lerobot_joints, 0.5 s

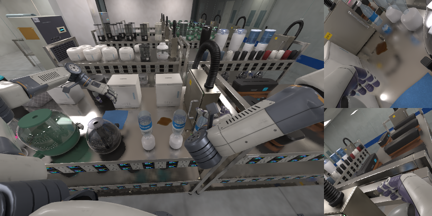R joints 122 8 -126 134 -133 109 45, 502 -72 278, 90 31 -30, 32 -95 0, 92, tips 15 -7 125, 21 100 125, 4 101 125, -12 101 122, -28 101 104. L joints 108 73 -118 67 140 -74 -98, 532 506 164, 17 -1 -99, -21 98 -5, 78, tips 15 0 124, 21 -93 125, 4 -93 125, -12 -94 122, -28 -95 107. Torso joints 928. Head 17 42. Camera 129 24 586, 71 22 -67, 30 -96 0
{"right_j1.pos": 122.1, "right_j2.pos": 8.5, "right_j3.pos": -126.2, "right_j4.pos": 134.2, "right_j5.pos": -133.2, "right_j6.pos": 108.6, "right_j7.pos": 44.6, "right_grip.pos": 96, "right_thumb_x.pos": 15.2, "right_thumb_y.pos": -6.5, "right_thumb_z.pos": 124.6, "right_index_x.pos": 21.0, "right_index_y.pos": 100.4, "right_index_z.pos": 125.3, "right_middle_x.pos": 4.0, "right_middle_y.pos": 100.7, "right_middle_z.pos": 125.3, "right_ring_x.pos": -12.5, "right_ring_y.pos": 100.8, "right_ring_z.pos": 121.7, "right_little_x.pos": -28.1, "right_little_y.pos": 100.9, "right_little_z.pos": 104.2, "left_j1.pos": 107.6, "left_j2.pos": 73.4, "left_j3.pos": -117.8, "left_j4.pos": 66.6, "left_j5.pos": 139.8, "left_j6.pos": -74.2, "left_j7.pos": -98.1, "left_grip.pos": 81, "left_thumb_x.pos": 15.1, "left_thumb_y.pos": -0.5, "left_thumb_z.pos": 124.1, "left_index_x.pos": 21.0, "left_index_y.pos": -93.3, "left_index_z.pos": 125.1, "left_middle_x.pos": 4.1, "left_middle_y.pos": -92.9, "left_middle_z.pos": 125.3, "left_ring_x.pos": -12.4, "left_ring_y.pos": -94.1, "left_ring_z.pos": 121.6, "left_little_x.pos": -28.1, "left_little_y.pos": -95.5, "left_little_z.pos": 106.7, "t1.pos": 927.9, "pan.pos": 17.2, "tilt.pos": 42.4}

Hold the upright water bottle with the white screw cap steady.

{"right_j1.pos": 119.2, "right_j2.pos": 7.2, "right_j3.pos": -128.4, "right_j4.pos": 133.5, "right_j5.pos": -135.2, "right_j6.pos": 109.2, "right_j7.pos": 46.8, "right_grip.pos": 96, "right_thumb_x.pos": 15.2, "right_thumb_y.pos": -6.2, "right_thumb_z.pos": 124.1, "right_index_x.pos": 21.0, "right_index_y.pos": 100.4, "right_index_z.pos": 125.3, "right_middle_x.pos": 3.9, "right_middle_y.pos": 101.3, "right_middle_z.pos": 125.3, "right_ring_x.pos": -12.5, "right_ring_y.pos": 100.6, "right_ring_z.pos": 121.7, "right_little_x.pos": -28.1, "right_little_y.pos": 101.4, "right_little_z.pos": 104.2, "left_j1.pos": 105.1, "left_j2.pos": 73.2, "left_j3.pos": -115.9, "left_j4.pos": 66.1, "left_j5.pos": 139.1, "left_j6.pos": -74.2, "left_j7.pos": -98.5, "left_grip.pos": 81, "left_thumb_x.pos": 15.2, "left_thumb_y.pos": -0.6, "left_thumb_z.pos": 124.9, "left_index_x.pos": 21.0, "left_index_y.pos": -93.0, "left_index_z.pos": 125.5, "left_middle_x.pos": 4.0, "left_middle_y.pos": -92.2, "left_middle_z.pos": 125.3, "left_ring_x.pos": -12.6, "left_ring_y.pos": -94.3, "left_ring_z.pos": 121.6, "left_little_x.pos": -28.1, "left_little_y.pos": -95.4, "left_little_z.pos": 107.0, "t1.pos": 928.3, "pan.pos": 17.2, "tilt.pos": 42.4}
